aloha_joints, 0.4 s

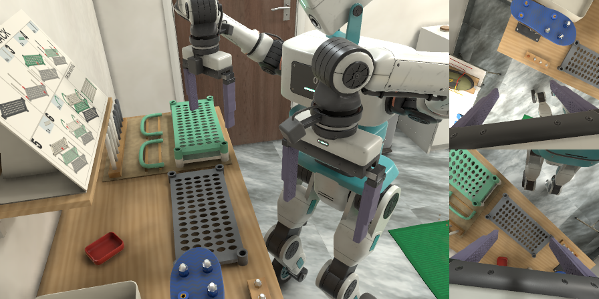R joints 133 33 -104 94 -54 98 -121, 415 -147 337, 0 0 -100, 0 100 0, 128. L joints 129 32 -115 64 -60 103 -152, 531 269 345, 0 0 -100, 0 -100 0, 128. Torso joints 336. Base. Camera 947 500 786, -55 -62 -56, -73 69 -5
[2.257, 0.555, -2.004, 1.109, -1.042, 1.795, -2.654, 1.00, 2.327, 0.574, -1.821, 1.647, -0.934, 1.705, -2.105, 1.00, 0.336, 0.000, 0.000, 0.000]

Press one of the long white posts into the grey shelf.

[2.259, 0.559, -2.003, 1.114, -1.042, 1.792, -2.652, 1.00, 2.327, 0.572, -1.821, 1.646, -0.934, 1.707, -2.104, 1.00, 0.336, 0.000, 0.000, -0.203]
